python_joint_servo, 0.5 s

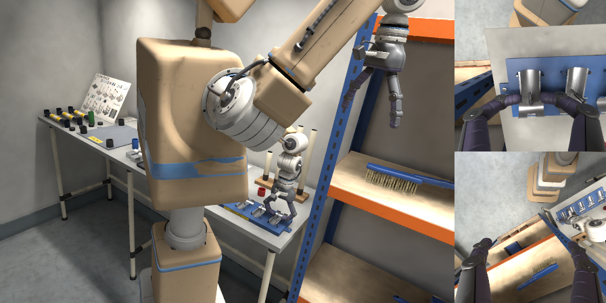R joints 149 12 -120 86 -85 58 60, 364 -190 532, 0 0 -100, 0 100 0, 126, tips 0 -74 146, 0 74 147. L joints 67 -3 -108 54 -64 -9 92, 382 88 34, 0 0 -100, -55 83 0, 27, tips 0 22 130, 0 -21 130. Torso joints 688. Base. Camera -172 -676 670, 35 85 -39, 94 -34 10
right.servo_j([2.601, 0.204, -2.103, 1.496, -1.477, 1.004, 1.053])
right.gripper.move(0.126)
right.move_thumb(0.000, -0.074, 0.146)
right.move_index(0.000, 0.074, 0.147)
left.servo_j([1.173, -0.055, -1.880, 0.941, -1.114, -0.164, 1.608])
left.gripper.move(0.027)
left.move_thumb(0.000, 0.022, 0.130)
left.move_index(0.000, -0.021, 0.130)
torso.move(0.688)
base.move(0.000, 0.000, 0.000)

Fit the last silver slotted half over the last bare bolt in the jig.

right.servo_j([2.600, 0.204, -2.104, 1.494, -1.477, 1.005, 1.052])
left.servo_j([1.156, -0.066, -1.890, 0.907, -1.096, -0.160, 1.589])
left.gripper.move(0.012)
left.move_thumb(0.000, 0.017, 0.128)
left.move_index(0.000, -0.012, 0.126)
